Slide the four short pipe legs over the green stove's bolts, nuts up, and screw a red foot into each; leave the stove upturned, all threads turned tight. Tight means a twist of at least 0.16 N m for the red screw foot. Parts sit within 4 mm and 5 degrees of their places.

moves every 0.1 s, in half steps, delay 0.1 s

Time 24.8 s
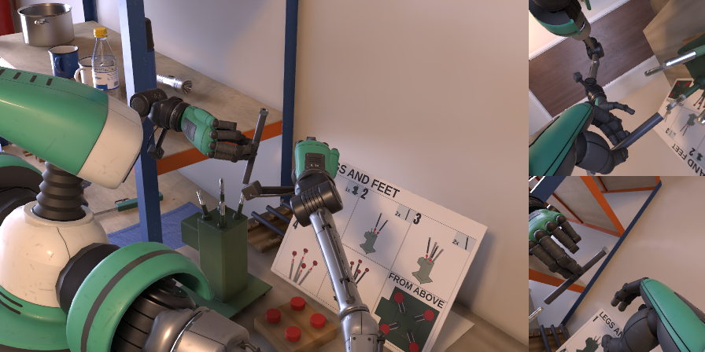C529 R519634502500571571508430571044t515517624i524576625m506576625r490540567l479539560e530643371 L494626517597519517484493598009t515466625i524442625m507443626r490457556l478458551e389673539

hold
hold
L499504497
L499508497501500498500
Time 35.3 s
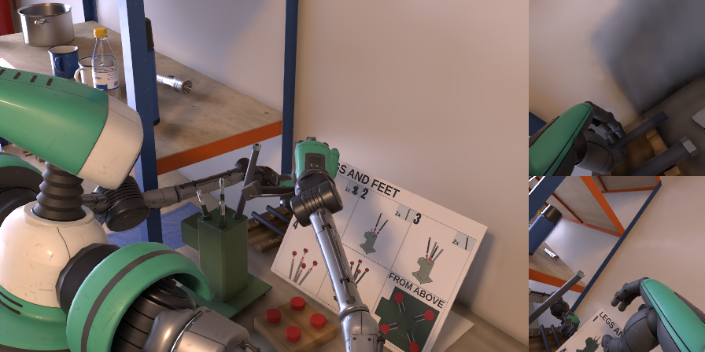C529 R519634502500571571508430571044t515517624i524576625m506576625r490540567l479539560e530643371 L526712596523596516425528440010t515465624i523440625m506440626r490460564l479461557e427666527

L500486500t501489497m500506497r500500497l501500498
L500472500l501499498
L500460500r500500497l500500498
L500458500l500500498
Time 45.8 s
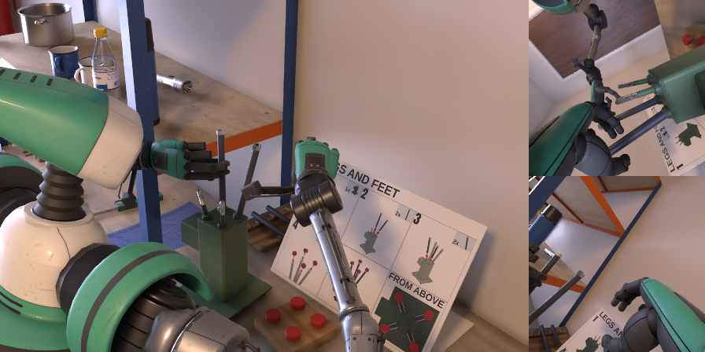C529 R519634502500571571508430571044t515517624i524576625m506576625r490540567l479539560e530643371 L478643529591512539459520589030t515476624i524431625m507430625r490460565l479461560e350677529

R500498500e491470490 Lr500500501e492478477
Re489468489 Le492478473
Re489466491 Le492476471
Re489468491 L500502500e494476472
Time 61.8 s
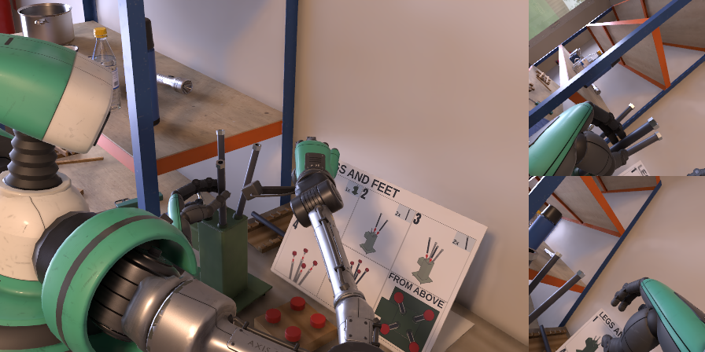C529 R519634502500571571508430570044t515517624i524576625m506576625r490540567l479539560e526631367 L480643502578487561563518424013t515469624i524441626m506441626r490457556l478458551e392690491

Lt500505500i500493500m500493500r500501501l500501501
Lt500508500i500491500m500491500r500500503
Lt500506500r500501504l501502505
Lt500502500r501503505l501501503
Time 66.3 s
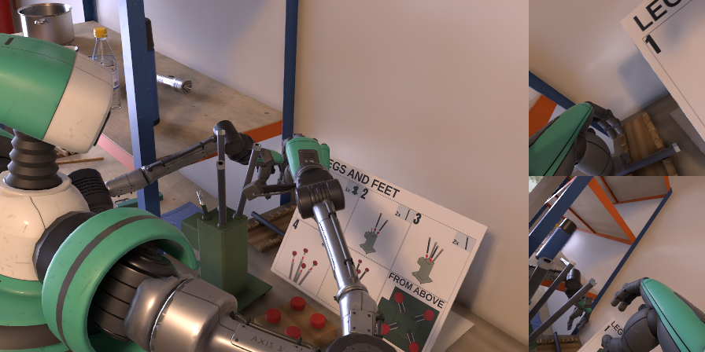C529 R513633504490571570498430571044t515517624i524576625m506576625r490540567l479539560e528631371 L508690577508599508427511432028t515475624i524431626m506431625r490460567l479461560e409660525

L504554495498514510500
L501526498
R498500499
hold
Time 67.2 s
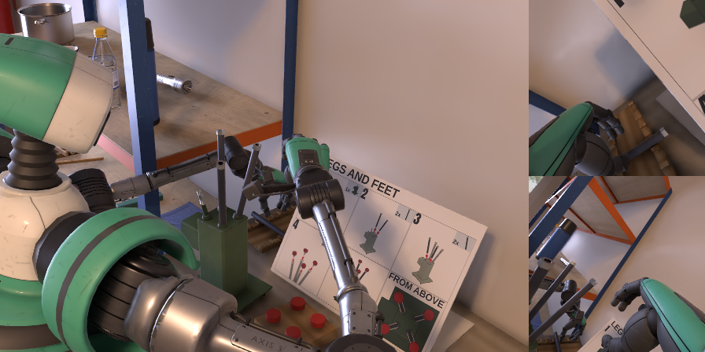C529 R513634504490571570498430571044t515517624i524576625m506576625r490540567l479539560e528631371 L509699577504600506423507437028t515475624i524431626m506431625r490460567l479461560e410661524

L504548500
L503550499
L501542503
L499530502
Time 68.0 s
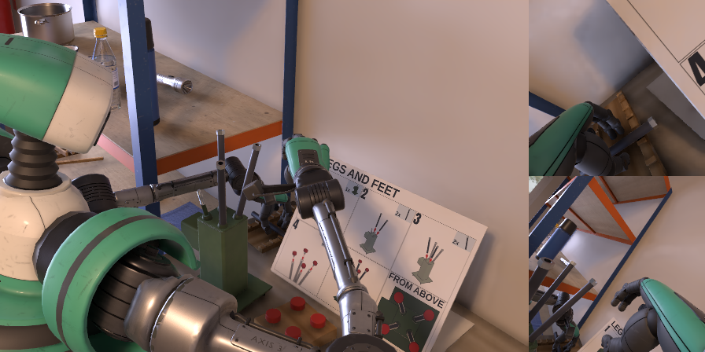C529 R513634504490571570498430571044t515517624i524576625m506576625r490540567l479539560e528631371 L510711577503600506423506437028t515475624i524431626m506431625r490460567l479461560e413662521

Lt500496500i500506499m500505500
hold
Lt500496500i500506500m500505500
Lt500496500i500504500m500505500
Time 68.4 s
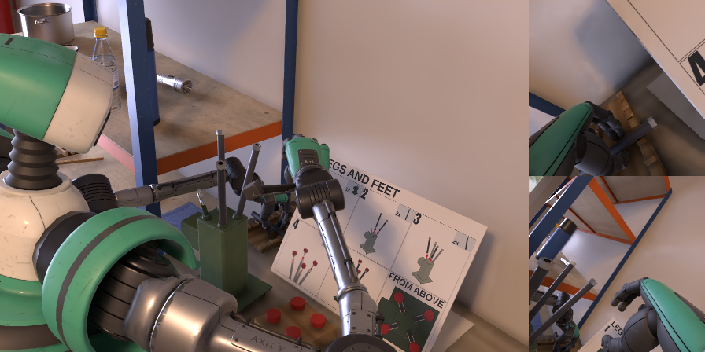C529 R513634504490571570498430571044t515517624i524576625m506576625r490540567l479539560e528631371 L510712577503600506423506437019t515471624i524437625m506436625r490460567l479461560e413662521

Li500504500m500505500
Lt500497500i500505500m500505500
Lt500496500i500504500m500505500
Lt500501500i500501500m500501500
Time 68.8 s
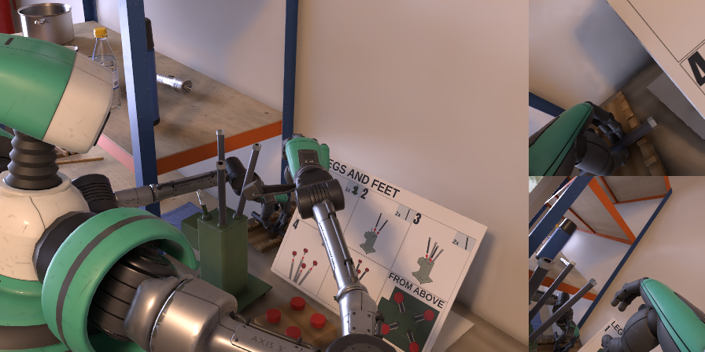C529 R513634504490571570498430571044t515517624i524576625m506576625r490540567l479539560e528631371 L510712577503600506423506437012t515468624i524442626m506442626r490460567l479461560e413662521

Lt500496499i499501499m500502499r500500499
Lt501491497i499503498m500503497r500500497l500500498
L500496500t501489497i499504499m500504498l501500497
L500490500m500504498r500500497
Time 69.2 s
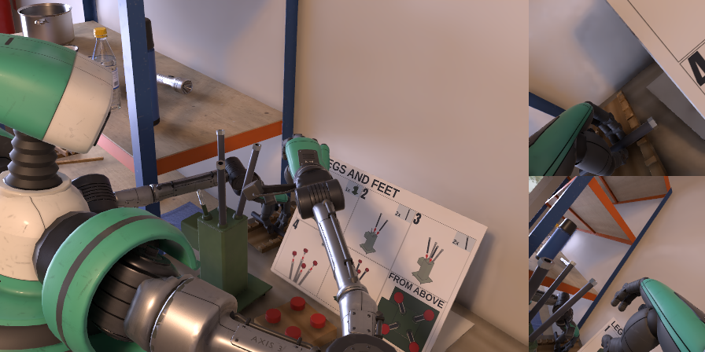C529 R513634504490571570498430571044t515517624i524576625m506576625r490540567l479539560e528631371 L510712577503600506423506437010t515467624i524442625m507442625r490460564l479461558e413662521

L500478500i499505499r500500497l501500497
L500466500m499505498r500500497
L500460500r500500497l500500498
L500462500r500500497l500500498
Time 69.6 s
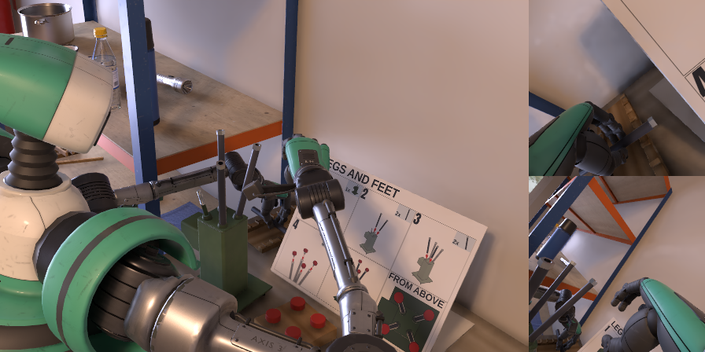C529 R513634504490571570498430571044t515517624i524576625m506576625r490540567l479539560e528631371 L510706577503600506423506437010t515467624i523442626m506442625r490460561l479461555e412661522

L500474500
L500486500r500499497l500499498
hold
hold
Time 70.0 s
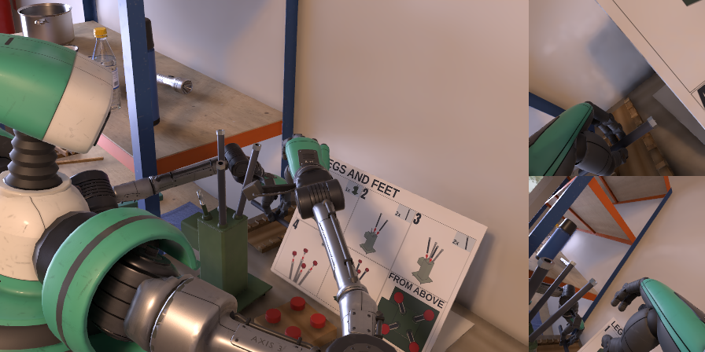C529 R513634504490571570498430571044t515517624i524576625m506576625r490540567l479539560e528631371 L510703577503600506423506437010t515467624i523442626m506442625r490459558l479461552e412661523

hold
L500484500500496496500r499499499l500499499
L502464501500492489500
L503434503501488481500
L507408505502484475500r500498499l500499500
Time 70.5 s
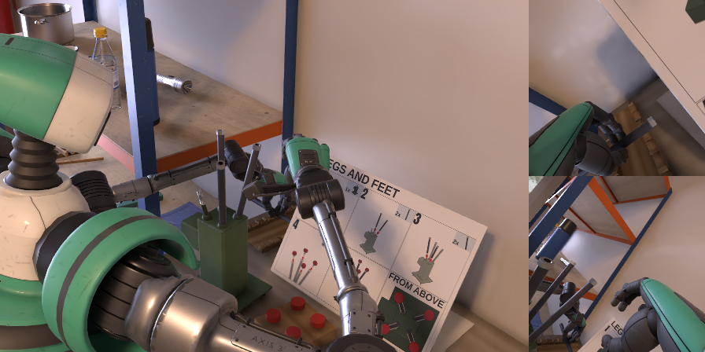C529 R513634504490571570498430571044t515517624i524576625m506576625r490540567l479539560e528631371 L510696577510599507426512433010t515467624i523442626m506442625r490458556l478459551e410662524

L508388507501478470500e485496511
L506382507500476468500
L507382505500476468500
L505384504501478466500
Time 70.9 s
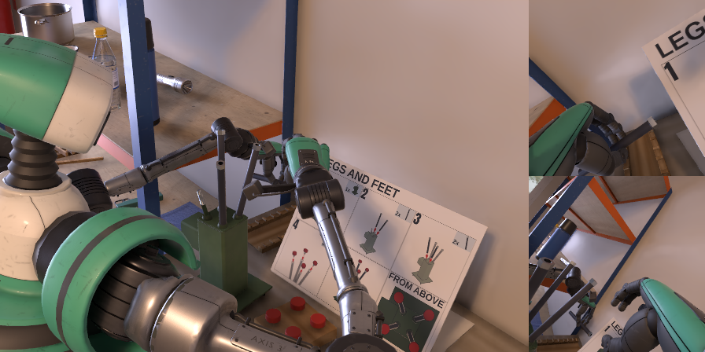C529 R513634504490571570498430571044t515517624i524576625m506576625r490540567l479539560e528631371 L512673579530595510442526423010t515467624i523442626m506442625r490457556l478458551e408661525

L504384501503478467500
L500388500503480465500
L498390495504480463500
L494394493504482463500t499491497
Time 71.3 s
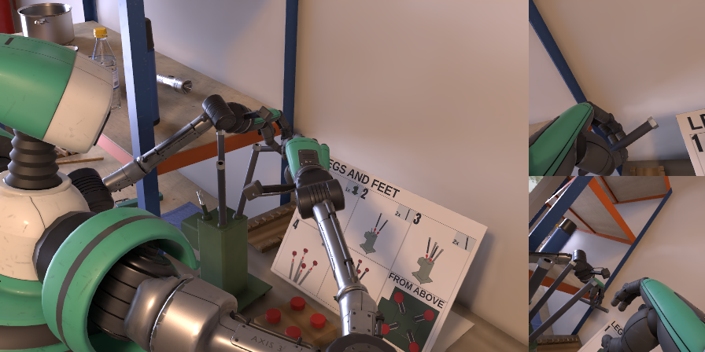C529 R513634504490571570498430571044t515517624i524576625m506576625r490540567l479539560e528631371 L513651579550585518462540417010t515467624i523442626m506442625r490457556l478458551e409661525

L492396493504482463500e497494507
L490398492504482463500e492488514
L486400488505482461500e494494509
L482402480505484461500
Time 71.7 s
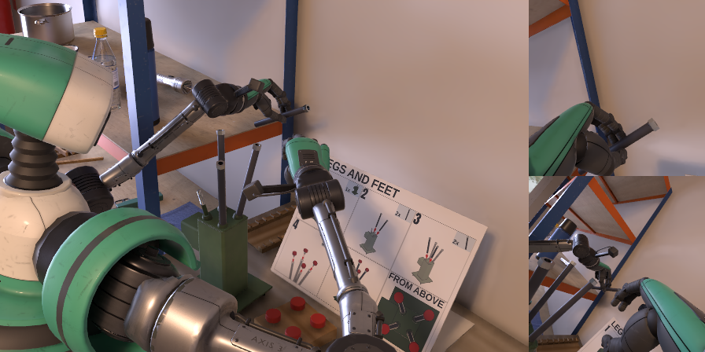C529 R513634504490571570498430571044t515517624i524576625m506576625r490540567l479539560e528631371 L512629578568568527484550415010t514467624i523443625m506442625r490457556l478458551e408660526

L477408478504486463500e501502498
L474410474504486463500e494496504
L467414469503486460500t502491498m500504499e496500500
L462420461501486460500e501508492
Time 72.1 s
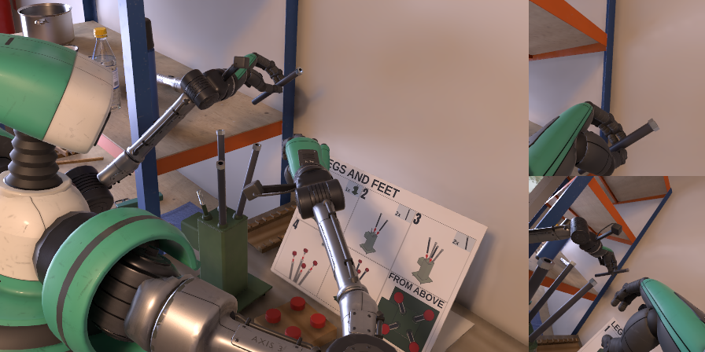C529 R513633504490571570498430571044t515517624i524576625m506576625r490540567l479539560e528631371 L507610573580547537507553416010t514467624i523443625m506442625r490457556l478458551e408660526

L454430453499486461500e496512494
L448438447499486461500e493512497
L440454439498486462500e493522486
L434468433496486462500e495532476
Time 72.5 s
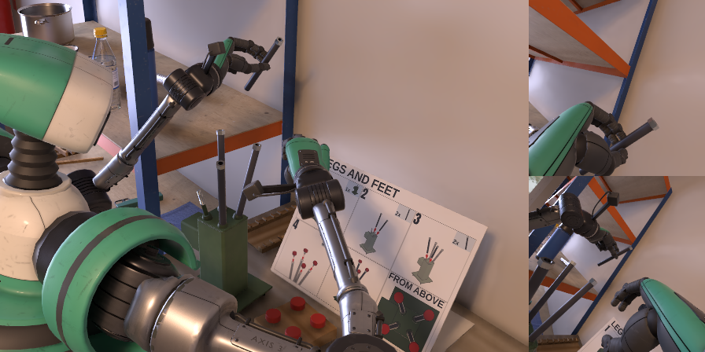C529 R513634504490571570498430571044t515517624i524576625m506576625r490540567l479539560e528631371 L497597563586525544529547417010t514467624i523443625m506442626r490457556l478458551e407663524

L430486427493484463500e485528483
L430502422492484462500e483530482
L431516420489482463500e487534473
L433528419488482465500e487528478
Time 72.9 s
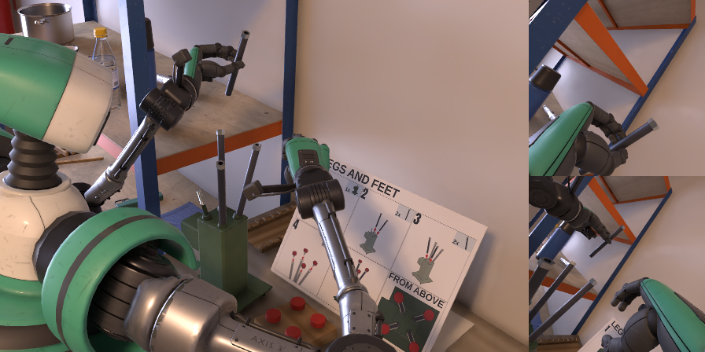C529 R513634504490571570498430571044t515517624i524576625m506576625r490540567l479539560e528631371 L484595550585506552547535419010t514467624i523443625m506442626r490457556l478458551e405668521

L436540418485482468500e491526475
L440550420485480468500e499532465
L446558420482478469500e509544439
L454564421482478471500
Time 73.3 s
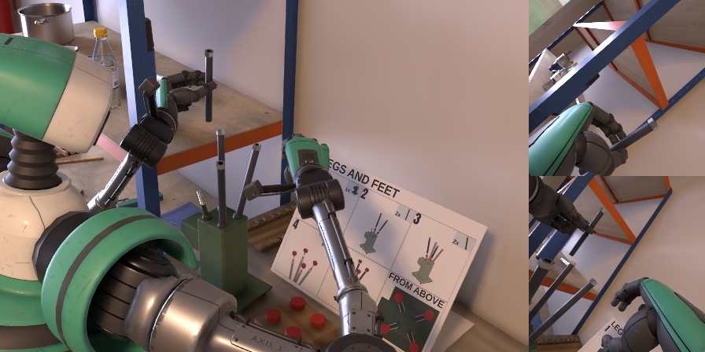C529 R513634504490571570498430571044t515517624i524576625m506576625r490540567l479539560e528631371 L471603534578492563563514424010t514467624i523443625m506442626r490457556l478458551e403674515

L463568420479478472500e511546414
L470572425480476475500e506550390
L480570438482478480500e494550381
L491564453486484486500e485536408
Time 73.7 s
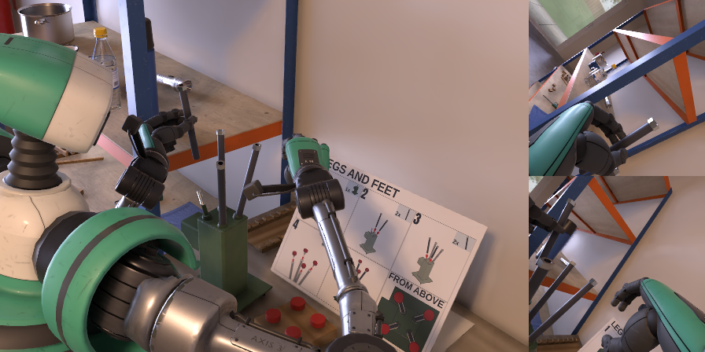C529 R513634504490571570498430571044t515517624i524576625m506576625r490540567l479539560e528631371 L462618518564488576575489435010t514467624i523443625m506442626r490457556l478458551e404686493

L500548472492490493500e485520451
L503532488497496497500
L503516497
hold
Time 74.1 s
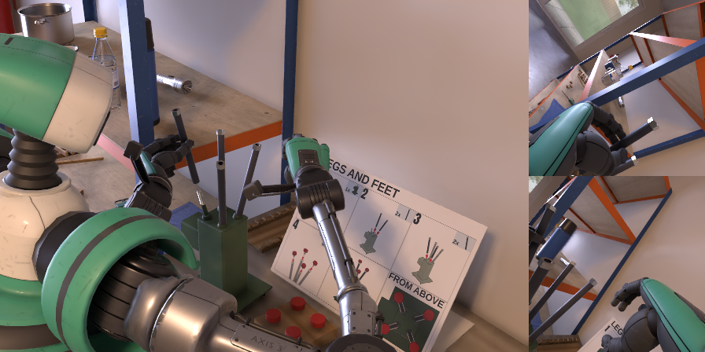C529 R513634504490571570498430571044t515517624i524576625m506576625r490540567l479539560e528631371 L462625515560488579577484439010t514467624i523443625m506442626r490457556l478458551e402688486

hold
hold
L499504497498500499500
L500508496497500497500
L500510494498500495500
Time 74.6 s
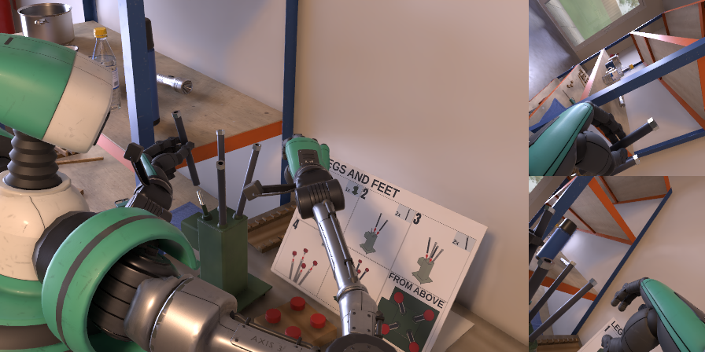C529 R513634504490571570498430571044t515517624i524576625m506576625r490540567l479539560e528631371 L462626514560488579577483439010t514467624i523443625m506442626r490457556l478458551e401689486

L501508496
L501506498499500497500
hold
hold
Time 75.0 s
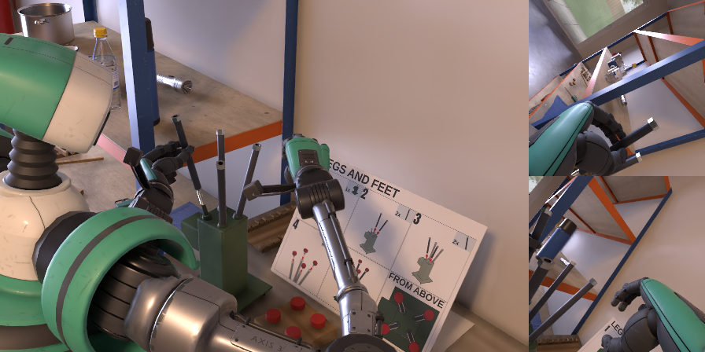C529 R513634504490571570498430571044t515517624i524576625m506576625r490540567l479539560e528631371 L462627514560487579577480439010t514467624i523443625m506442626r490457556l478458551e400689485

hold
L500502500
L501506498
L503514499
L503516499e487508484
L504516501e486510477
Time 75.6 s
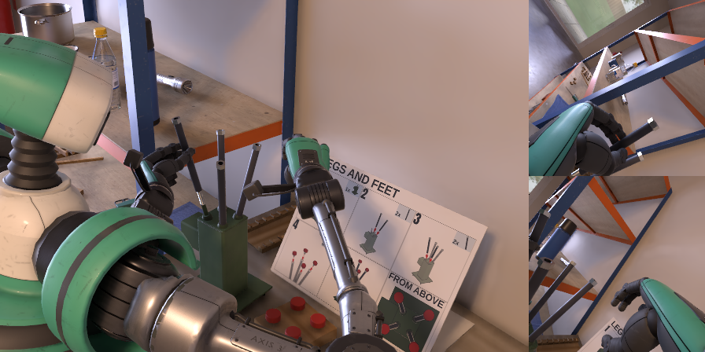C529 R513634504490571570498430571044t515517624i524576625m506576625r490540567l479539560e528631371 L463629514560487579577480439010t514467624i523443625m506442626r490457556l478458551e399690484

L502510501e488508476
Le493504486
hold
L500500500
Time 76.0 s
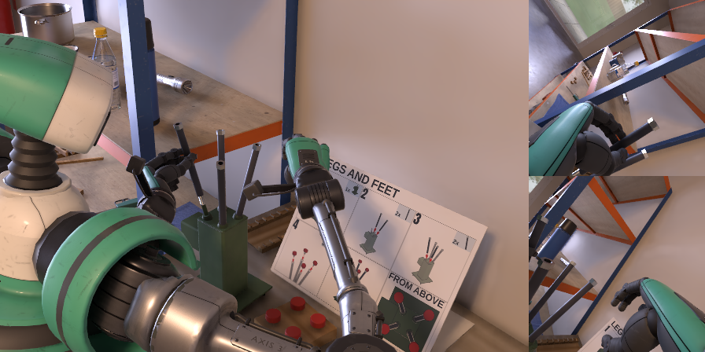C529 R513633504490571570498430571044t515517624i524576625m506576625r490540567l479539560e528631371 L463631514560487579577481439010t514467624i523443625m506442626r490457556l478458551e397691481

hold
hold
L500508500
L503518499t502491497m500505497
L506534500
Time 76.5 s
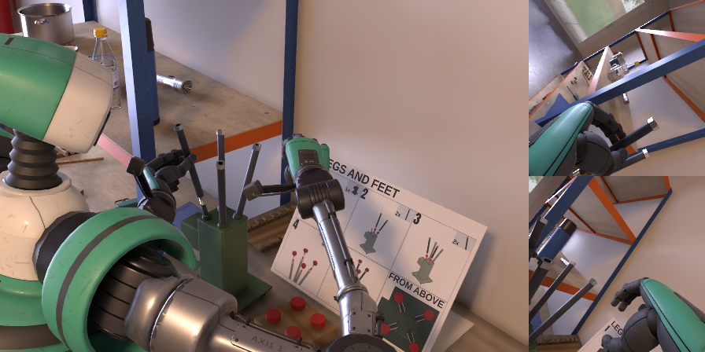C529 R513634504490571570498430571044t515517624i524576625m506576625r490540567l479539560e528631371 L463633514560487579577480439010t514467624i523443625m506442625r490457556l478458551e396691481

L510542502
L510544502
L509538499
L504526500497502501500
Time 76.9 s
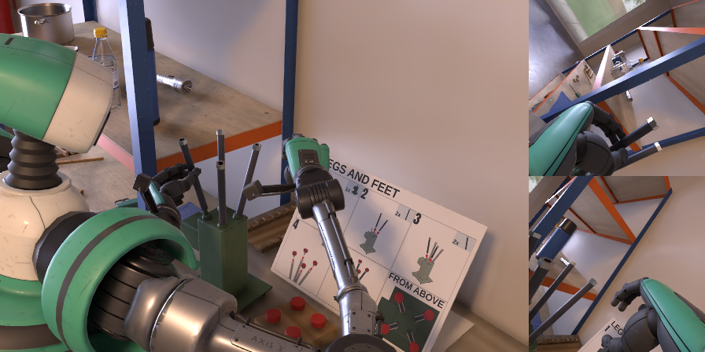C529 R513634504490571570498430571044t515517624i524576625m506576625r490540567l479539560e528631371 L465641514559487579577480439010t515467624i523443625m506442625r490457556l478458551e392692481

L503516499t501493499i500503499m499503499
Lt500498500i500501500m500501500
Lt500501500i500499500m500499500
Li500499500
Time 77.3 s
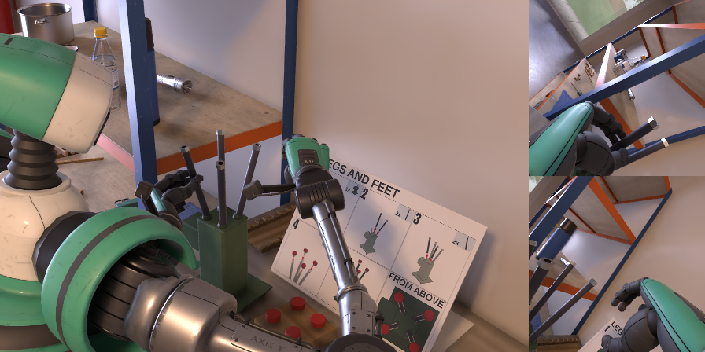C529 R513633504490571570498430571044t515517624i524576625m506576625r490540567l479539560e528631371 L466643514560488579577480439012t515468624i524442626m506441626r490457556l478458551e391692480

Lt500502499i500498499m500498499
Lt500502500i500498500m500498500
Lt500506500i500493500m500493500r500501501l500501501
Lt500507500i500491500m500491500r500501502l500500503
Lt500504500r500502506l500501503
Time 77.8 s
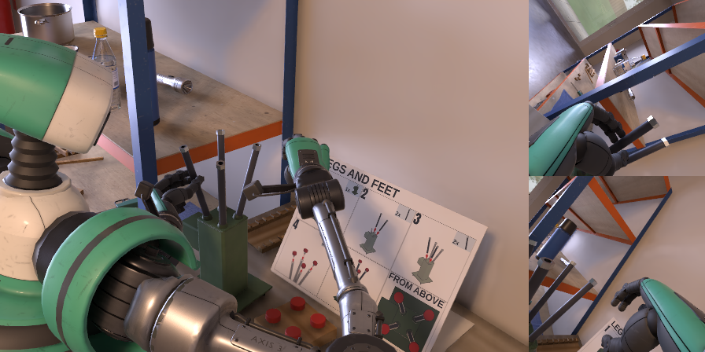C529 R513634504490571570498430571044t515517624i524576625m506576625r490540567l479539560e528631371 L466643514560488579577480439019t515471624i524438625m506438625r490457556l478459551e391692480

Li500496500r500501504l501502506
Lr500503504
Lr500502503l500500503
Lr500501503l500500502
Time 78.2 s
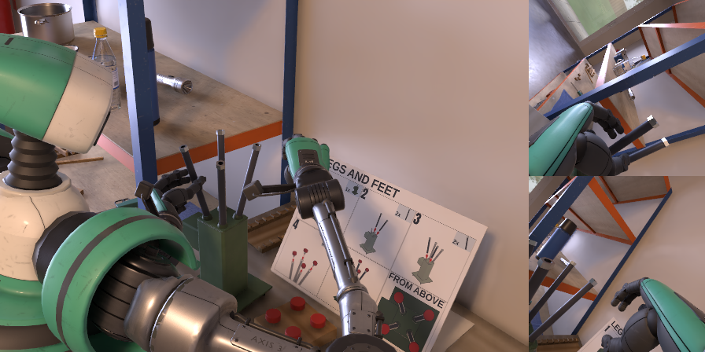C529 R513634504490571570498430571044t515517624i524576625m506576625r490540567l479539560e528631371 L466643514560488579577480439030t515475624i524431625m506430625r490460562l478461558e391692480

hold
Lr500500502
Lr500499501
R500508500497500501500 L498500499r500499501
R498522499492500499500 L496500494
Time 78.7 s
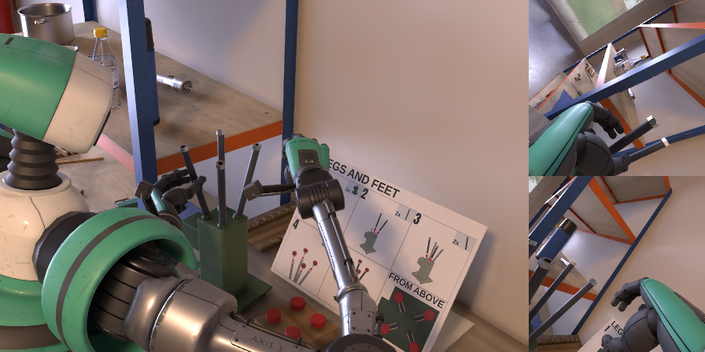C529 R513634504490571570499430571044t515517624i524576625m506576625r490540567l479539560e528631371 L466643514560488579577480439030t515475624i524431625m506430625r490460565l478461559e391692480

R496546494484500498500 L489502485
R492572488474500496500 L481504473e480506470
R490592483465500495500 L474508464e472506458
R486604477461498495500 L467506459
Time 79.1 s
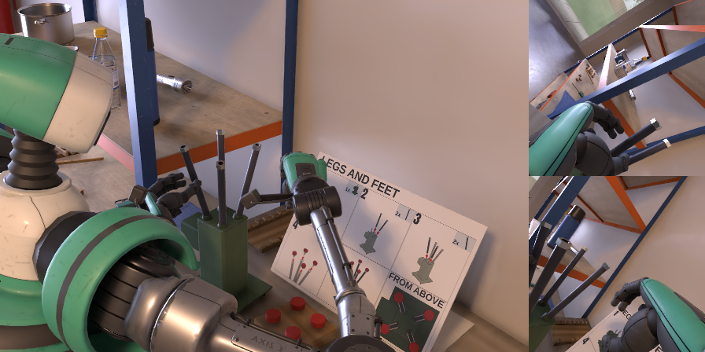C529 R512648502492582557497443582044t515517624i524576625m506576625r490540567l479539560e528632371 L462644509560488579577480439030t515475624i524431625m506430625r490460566l478461559e387693475

R483608474459500494500 L470506462
R482612471457500494500 L479506472
R483612472457500494500 L489504485
R483610472457500494500
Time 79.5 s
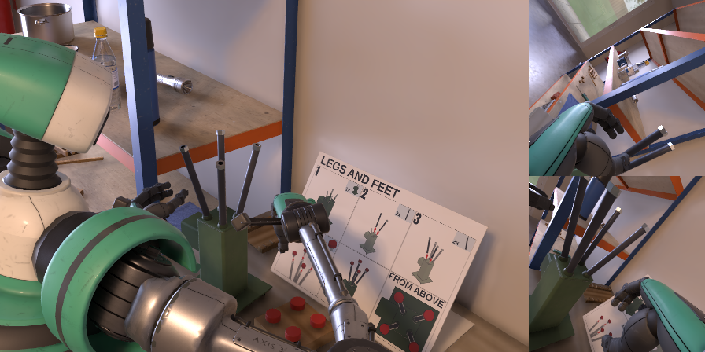C529 R509670495495595532495468595044t515517624i524576625m506576625r490540567l479539560e528636374 L458645503560488579576480439030t515475624i524431625m506430625r490460566l478461559e383693473

R484608476459500494500 L498500499
R486604481461500495500
R490588487467500495500e504526538
R494564493478500495500 L500498500
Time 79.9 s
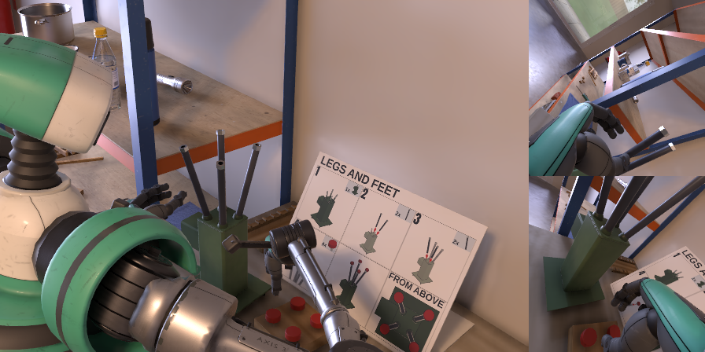C529 R506692490498600506494494600044t515517624i524576625m506576625r490540567l479539560e528642381 L457646503560488579577480439030t515475624i524431625m506430625r490460566l478461559e383693473

R497536497488500497500
R499514497494500498500
hold
R500498500
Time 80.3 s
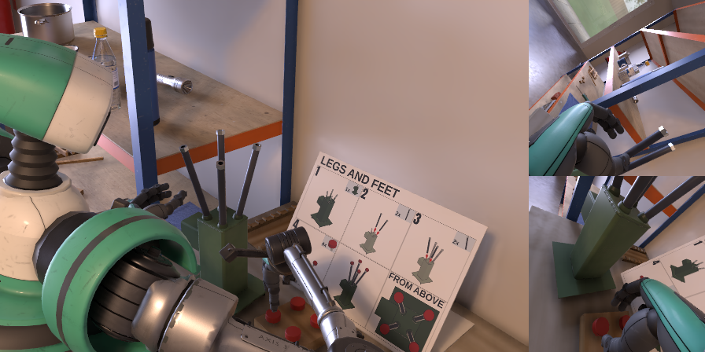C529 R506696489500600500494500600044t515517624i524576625m506576625r490540567l479539560e529643383 L458645503560488579577480439030t515475624i524431625m506430625r490460566l478461559e383694473

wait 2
R500502500 L500498500
L500494500
Re497492501 L498490499e500488500
Re496486500 L498484499e497480501
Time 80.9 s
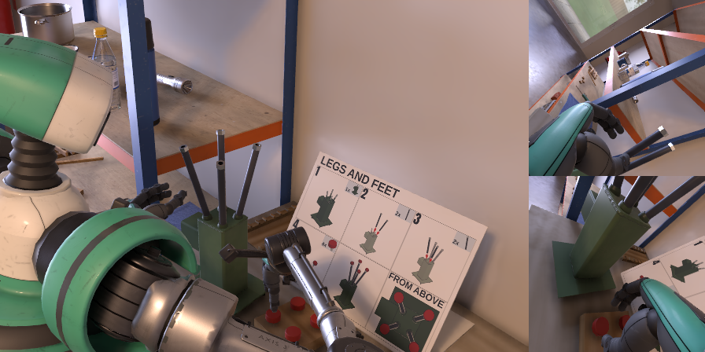C529 R506697489500600500494500600044t515517624i524576625m506576625r490540567l479539560e528643383 L458645503560488579577480439030t515475624i524431625m506430625r490460566l478461559e384693473

Re494482500 L499480497e496474500
Re493484501 L499480497e496476499
Re493482501 L500476500e496474499
R500502500e491480501 L500474500501500498500e497470501
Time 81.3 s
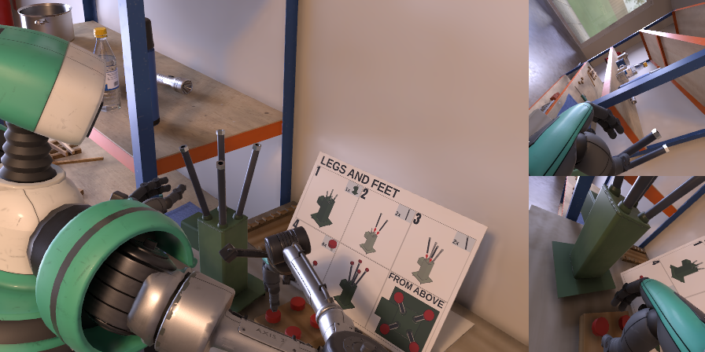C529 R506696489500600500494500600044t515517624i524576625m506576625r490540567l479539560e527639383 L457641503560488579577480439030t515475624i524431625m506430625r490460566l478461559e383688472

Re489478500 L500470500e496464500
Re488476502 L500466500e496460499
Re488474502 L500462500e496458499
Re488472504 L498462499e496456499
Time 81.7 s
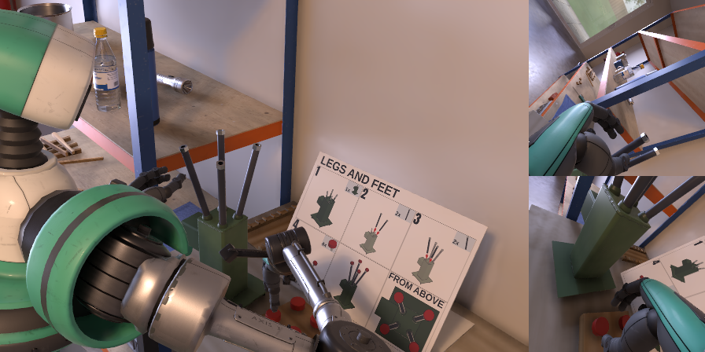C529 R506696489500600500494500600044t515517624i524576625m506576625r490540567l479539560e525635383 L457634503560487579576480439030t515475624i524431625m506430625r490460566l478461559e383680472

Re488470504 L498460499e496454499
Re485470505 L500458500e496452499
R500500500e485470505 L500454500e497450497
Re484470507 L500454500e497450497
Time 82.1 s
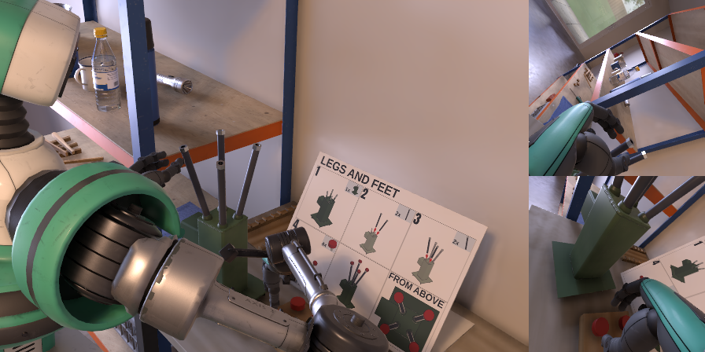C529 R506697489500600500494500600044t515517624i524576625m506576625r490540567l479539560e522629384 L457626503560487579576480439030t515475624i524431625m506430625r490460566l478461559e382671472

R500500500500500500500e486470507 L500452500e499450497
Re486470507 L500452500e499452497
Re486470507 L500450500e501452498
Re486470507 L500452500e501452498
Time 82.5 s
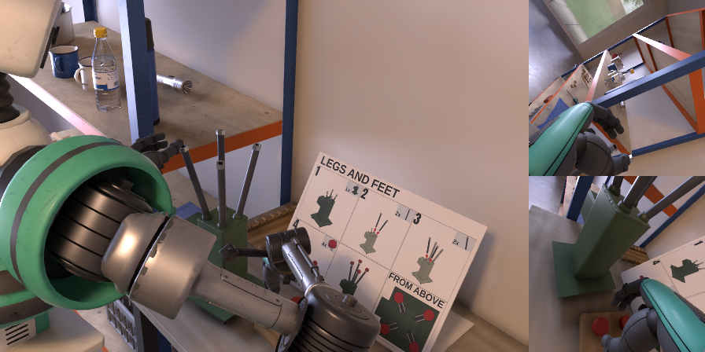C529 R506697489500600500494500600044t515517624i524576625m506576625r490540567l479539560e519622386 L457616503560487579576480439030t515475624i524431625m506430625r490460566l478461559e382661472

Re485470509 L500452500e501452498
Re485472509 L500454500e498452499
Re485472509 L500456500e496452499
R502500501e485470511 L500456500e496452499
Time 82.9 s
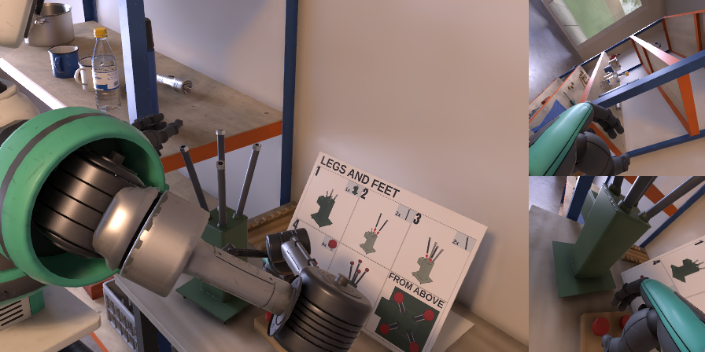C529 R506697489500600500494500600044t515517624i524576625m506576625r490540567l479539560e517616387 L457606503560487579576480439030t515475624i524431625m506430625r490460566l478461559e382652471

Re485470511 L500454500e498452499
Re484470513 L500456500499500502500e498452499
Re484470513 L499458502e496452499
R500498500e484470513 L499460502e494452498
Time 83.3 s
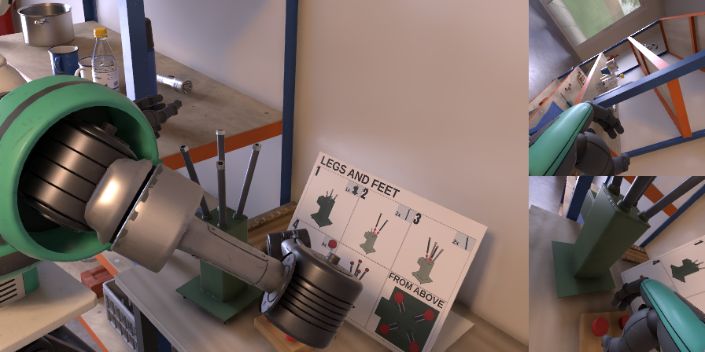C529 R506697489500600500494500600044t515517624i524576625m506576625r490540567l479539560e514610390 L458597503560488579577480439030t515475624i524431625m506430625r490460566l478461559e381642471

Re483470515 L500462500e494452500
Re484470517 L500464500e494452500
Re485472516 L500466500e494456500
Re488476514 L500470500e496464499
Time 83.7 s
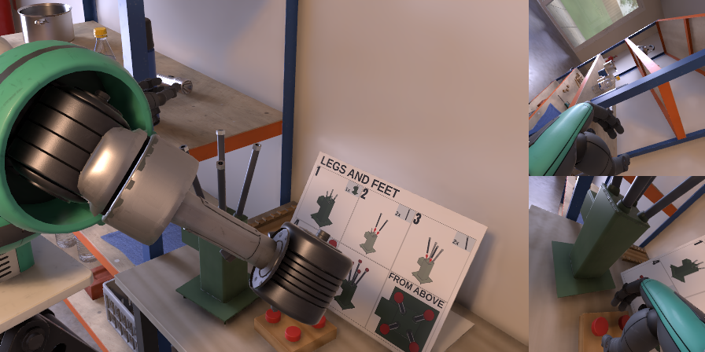C529 R506696489500600500494500600044t515517624i524576625m506576625r490540567l479539560e510604393 L458590503560488579577480439030t515475624i524431625m506430625r490460566l478461559e380633471

Re488480513 L500472500e498470499
Re492484510 L500476500e500474500
Re493486508 L500478500e500478500
R500498500e493488506 L500482500e500482500
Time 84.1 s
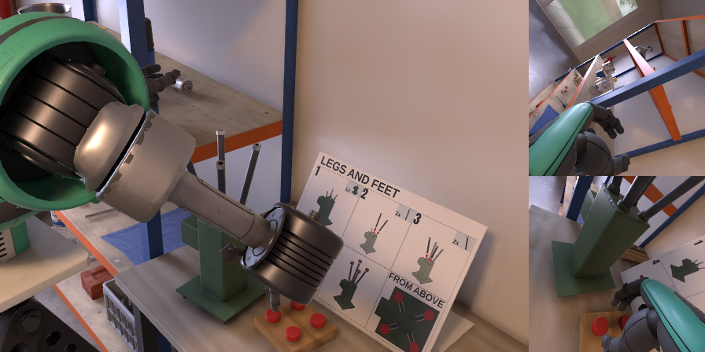C529 R506696489500600500494500600044t515517624i524576625m506576625r490540567l479539560e508601396 L458585503560488579577480439030t515475624i524431625m506430625r490460566l478461559e380627471

Re496490505 L500484500e500486500
L500488500e502490501
L500492500e502494501
hold
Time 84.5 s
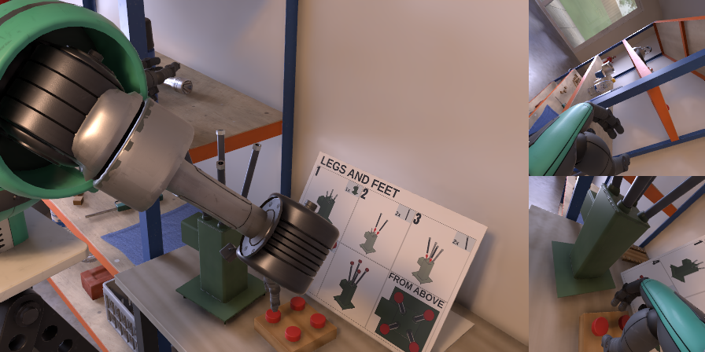C529 R506696489500600500494500600044t515517624i524576625m506576625r490540567l479539560e508599397 L458582503560488579577480439030t515475624i524431625m506430625r490460566l478461559e380625471

hold
hold
R500506500 L500502504497504503500
R501516498 L504508510495508507500
R499530497 L506516522489514511500
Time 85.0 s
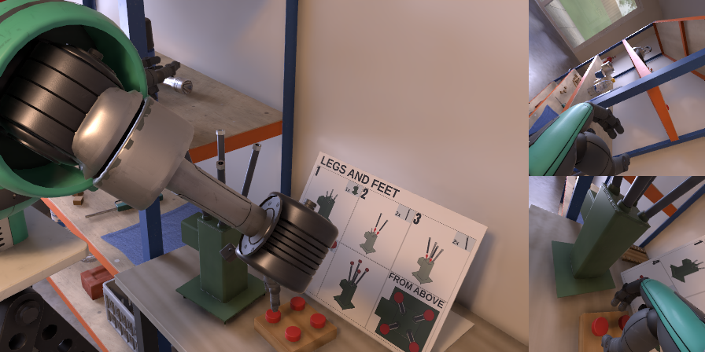C529 R506697489500600500494500600044t515517624i524576625m506576625r490540567l479539560e507600398 L458582504561490578576480438030t515475624i524431625m506430625r490460566l478461559e379625471

R499540497 L510524530485522516500t500504500i500496500m500497500
R498542499 L509530536482526519500m500496500
R500536500t500503500i500497500m500498500 L507536537479528520500m500497500
R500524500t500508500i500492500m500492500 L505538536477530519500t500505500i500496500m500496500
